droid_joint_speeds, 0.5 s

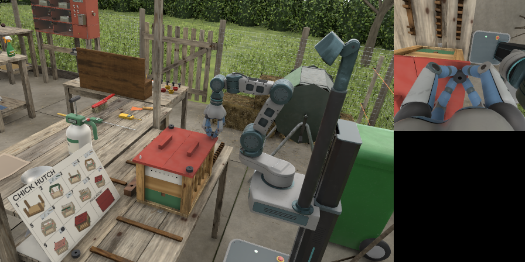R joints 20 -20 -27 126 -1 80 -139, 419 -55 272, 0 0 -100, -77 64 0, 23, tips 0 -20 157, 22 0 157, 0 21 158, -20 0 157. Torso joints 585. Base. Camera 102 1245 950, 26 -85 -45, -94 -33 8

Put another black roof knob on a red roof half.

[0.00, -0.01, 0.01, 0.08, 0.01, -0.09, 0.00, 0.95, 0.000, 0.000, 0.000, -0.002, 0.000, 0.000, 0.000, 0.000, 0.000, 0.000, 0.000, -0.002, 0.000, 0.000, 0.000, 0.000]
